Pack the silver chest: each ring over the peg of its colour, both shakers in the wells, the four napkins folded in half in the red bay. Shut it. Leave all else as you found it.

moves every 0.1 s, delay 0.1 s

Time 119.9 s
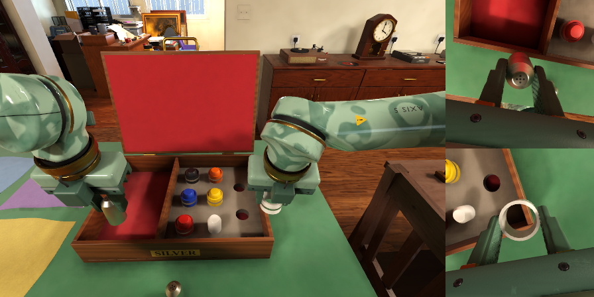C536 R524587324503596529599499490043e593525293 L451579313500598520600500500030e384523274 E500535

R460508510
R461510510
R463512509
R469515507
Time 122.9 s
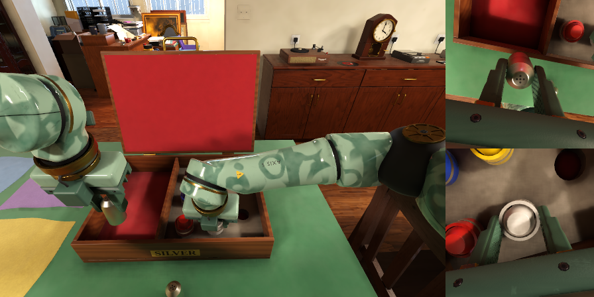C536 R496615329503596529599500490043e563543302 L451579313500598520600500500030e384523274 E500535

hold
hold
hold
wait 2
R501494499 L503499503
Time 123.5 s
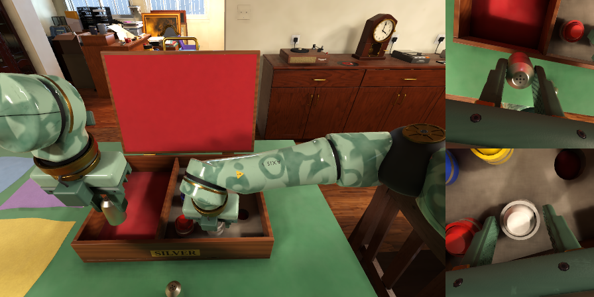C536 R496615329503596529599500490054e563543302 L451579313500598520600500500030e384523274 E500535

R501487499 L507499507
R500480499 L513500511500501500500
R501474499 L518501513500502500500
R506467498 L524501514501503500500
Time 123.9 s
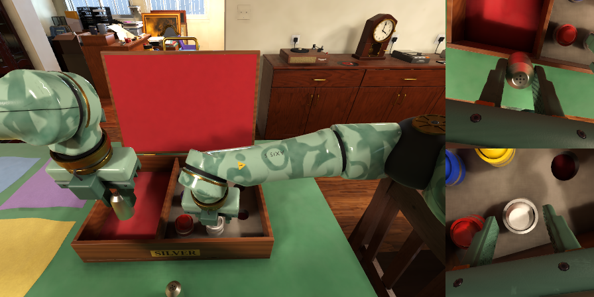C536 R496608329503596529600500490054e564539302 L455579316500598519600500499030e387522277 E500535

R512464496 L529502514501503500500
R520466494 L532503514500504500500
R527472493499500500500 L533503513500504500500
R534479493498501500500e534489492 L533503512501504500500
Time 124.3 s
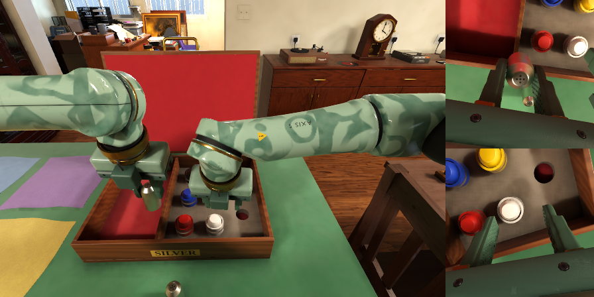C536 R502594327503596529600500490054e570530301 L468581323501598519600500494030e397522286 E500535

R538485493497501500500e537496491 L533503512501504500500
R540490493496502500500e537497489 L534504512501505499500
R540493494496502500500 L533504512500505499500
R540493493496502500500 L533504511500505500500
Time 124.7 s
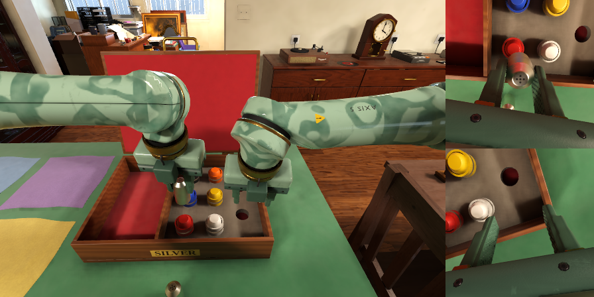C536 R518588324503597525599500488054e586526297 L482583328503598519599500487030e410523293 E500535

R541494492496502500500 L533505511501505500500
R541495493496502500500 L533506511501504500500
R541496493495502500500 L532507511501504500500
R541496493495502500500 L531510511500504500500
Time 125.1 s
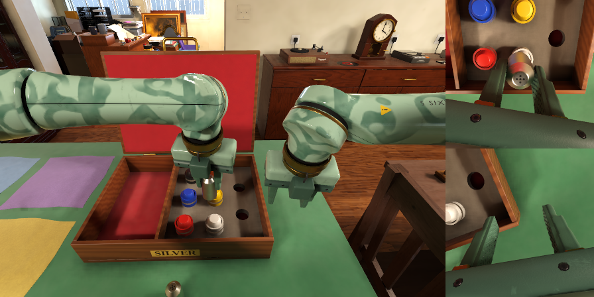C536 R536586322502598520599500486054e601525289 L497585333503598519598500481030e424525298 E500535

R541495493496502500500 L530513510500505500500
R541495493496502500500 L528517509501504499500
R540496493496502500500 L525520508501503499500
R534496494497501500500 L519521506501503500500
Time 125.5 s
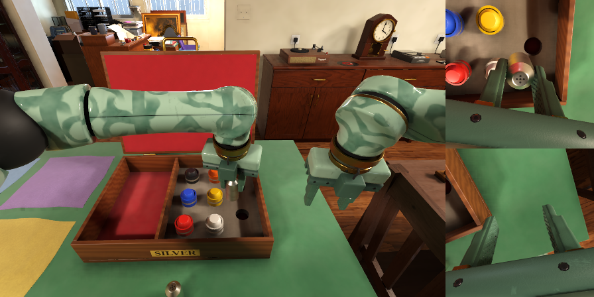C536 R554584319502599513599500483054e615526278 L510592337505598519597500475030e437531301 E500535

R528496495498500500500 L514519504
R521497496 L510515502500501500500
R515498497499501499500 L507510501500501500500
R508499499 L503505501
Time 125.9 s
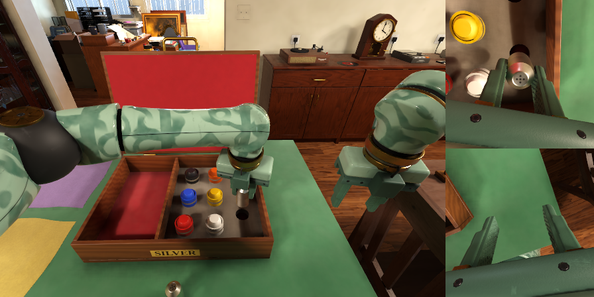C536 R565583317502599511598500483054e623527270 L516600339505598519596500472030e445537302 E500535

R502499500 L500501500
R500499499500500500500
hold
hold
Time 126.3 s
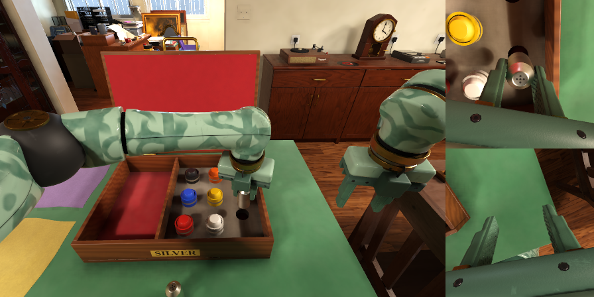C536 R566583317502599510598500482054e624527268 L516601339505598519596500472030e445538302 E500535

L500501500
L500503500
L500505499
L500506499
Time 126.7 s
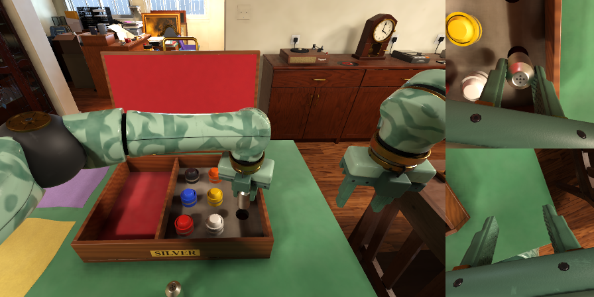C536 R566583317502599510598500482054e624527268 L516602339505598519596500472030e446538302 E500535

L500508499
L500510499
L500511499
L500511499
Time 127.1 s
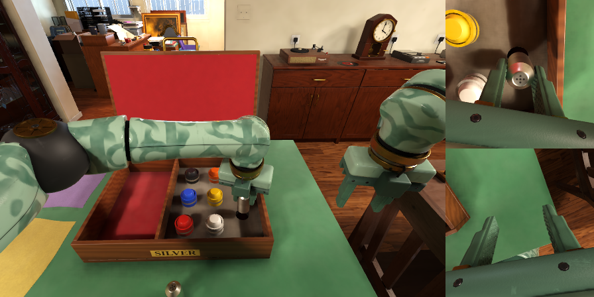C536 R566583317502599510598500482054e624527268 L516606339505598519596500472030e446541302 E500535

L500511499
L500510500
L500510500
L500511499
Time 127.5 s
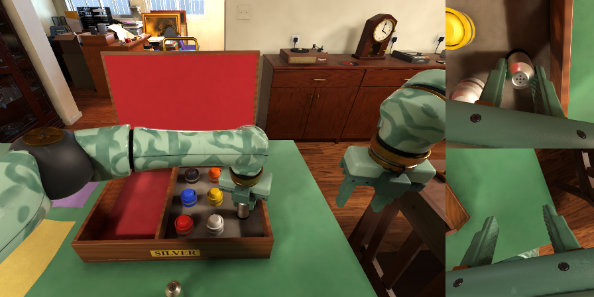C536 R566583317502599510598500482054e624527268 L516611339505598519596500472030e446544302 E500535

L499510499
L499508500
L500505500
L500503499
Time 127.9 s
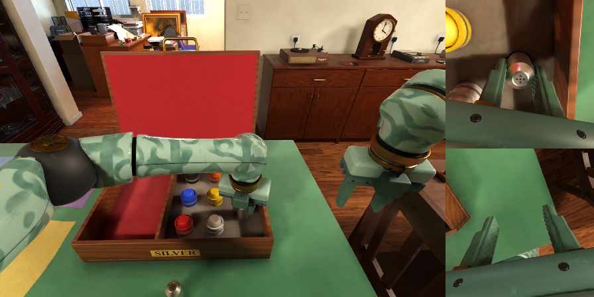C536 R566583317502599510598500482054e624527268 L516615339505598519596500472030e446546302 E500535

L500501499
hold
hold
L500500500500500500512
hold
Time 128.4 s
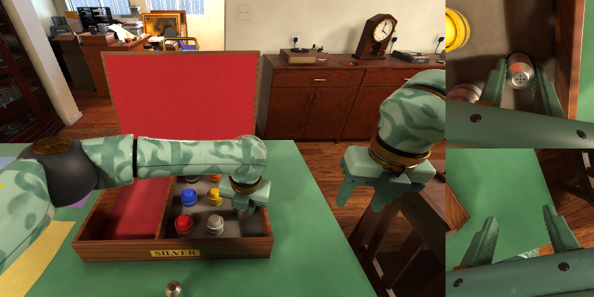C536 R566583317502599510598500482054e624527268 L516616339505598519596500472030e447547302 E500535

hold
L500499499
hold
hold
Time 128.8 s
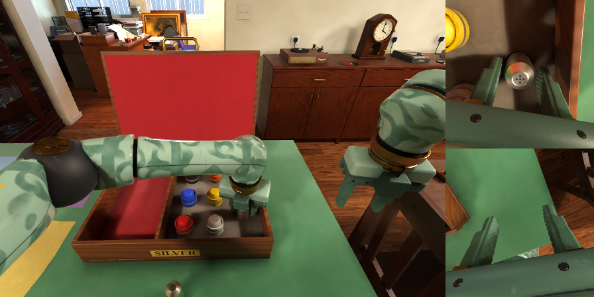C536 R566583317502599510598500482054e624527268 L516616339505598519596500472042e447547302 E500535

hold
L500493500
L499485499
L499477498
L498471497
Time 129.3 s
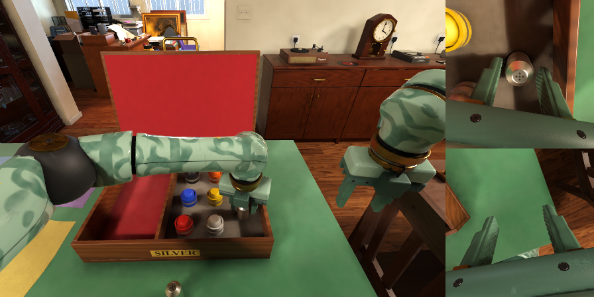C536 R566583317502599510598500482054e624527268 L516613339506598519596500472042e446545302 E500535

L494465491
L488463484500501500500
L480471476
L474482469501501499511
